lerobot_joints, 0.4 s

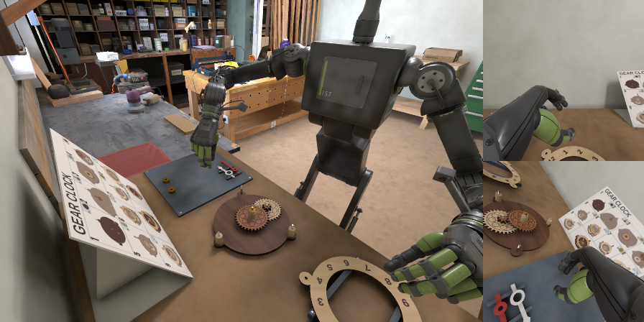R joints 48 64 -54 114 60 -59 20, 479 -245 950, 3 0 -100, 89 45 2, 30, tips 14 24 124, 24 70 125, 6 69 125, -10 40 66, -21 39 60. L joints 7 39 5 105 63 -30 14, 564 307 1022, 60 -55 -58, -78 -24 -58, 45, tips 15 -17 124, 24 -77 125, 7 -77 125, -10 -40 66, -21 -39 60. Torso joints 460. Base. Camera 886 252 1362, -63 -55 -54, -67 74 2
{"right_j1.pos": 48.2, "right_j2.pos": 63.6, "right_j3.pos": -53.6, "right_j4.pos": 114.5, "right_j5.pos": 60.0, "right_j6.pos": -58.8, "right_j7.pos": 20.4, "right_grip.pos": 31, "right_thumb_x.pos": 14.5, "right_thumb_y.pos": 24.5, "right_thumb_z.pos": 124.4, "right_index_x.pos": 24.2, "right_index_y.pos": 69.6, "right_index_z.pos": 124.9, "right_middle_x.pos": 6.5, "right_middle_y.pos": 69.3, "right_middle_z.pos": 125.1, "right_ring_x.pos": -9.9, "right_ring_y.pos": 40.3, "right_ring_z.pos": 66.0, "right_little_x.pos": -21.3, "right_little_y.pos": 39.2, "right_little_z.pos": 59.7, "left_j1.pos": 6.7, "left_j2.pos": 38.9, "left_j3.pos": 4.6, "left_j4.pos": 105.1, "left_j5.pos": 63.3, "left_j6.pos": -29.9, "left_j7.pos": 14.4, "left_grip.pos": 47, "left_thumb_x.pos": 15.1, "left_thumb_y.pos": -17.2, "left_thumb_z.pos": 124.5, "left_index_x.pos": 23.8, "left_index_y.pos": -77.1, "left_index_z.pos": 125.2, "left_middle_x.pos": 6.5, "left_middle_y.pos": -76.9, "left_middle_z.pos": 124.9, "left_ring_x.pos": -10.3, "left_ring_y.pos": -39.9, "left_ring_z.pos": 65.6, "left_little_x.pos": -21.4, "left_little_y.pos": -39.2, "left_little_z.pos": 59.5, "t1.pos": 460.3, "forward.pos": 0.0, "left.pos": 0.0, "turn_left.pos": 0.0}

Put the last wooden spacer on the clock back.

{"right_j1.pos": 39.7, "right_j2.pos": 84.3, "right_j3.pos": -51.7, "right_j4.pos": 119.3, "right_j5.pos": 74.2, "right_j6.pos": -45.0, "right_j7.pos": 10.2, "right_grip.pos": 31, "right_thumb_x.pos": 14.6, "right_thumb_y.pos": 24.4, "right_thumb_z.pos": 124.4, "right_index_x.pos": 24.2, "right_index_y.pos": 69.6, "right_index_z.pos": 124.8, "right_middle_x.pos": 6.4, "right_middle_y.pos": 69.3, "right_middle_z.pos": 125.1, "right_ring_x.pos": -9.9, "right_ring_y.pos": 40.3, "right_ring_z.pos": 65.3, "right_little_x.pos": -21.0, "right_little_y.pos": 39.3, "right_little_z.pos": 59.2, "left_j1.pos": 6.8, "left_j2.pos": 38.9, "left_j3.pos": 4.5, "left_j4.pos": 105.0, "left_j5.pos": 63.2, "left_j6.pos": -30.0, "left_j7.pos": 14.5, "left_grip.pos": 46, "left_thumb_x.pos": 15.1, "left_thumb_y.pos": -17.6, "left_thumb_z.pos": 124.0, "left_index_x.pos": 23.8, "left_index_y.pos": -76.6, "left_index_z.pos": 125.3, "left_middle_x.pos": 6.5, "left_middle_y.pos": -77.0, "left_middle_z.pos": 124.9, "left_ring_x.pos": -10.4, "left_ring_y.pos": -40.0, "left_ring_z.pos": 65.8, "left_little_x.pos": -21.7, "left_little_y.pos": -38.8, "left_little_z.pos": 60.3, "t1.pos": 460.3, "forward.pos": 0.0, "left.pos": 0.0, "turn_left.pos": 0.0}
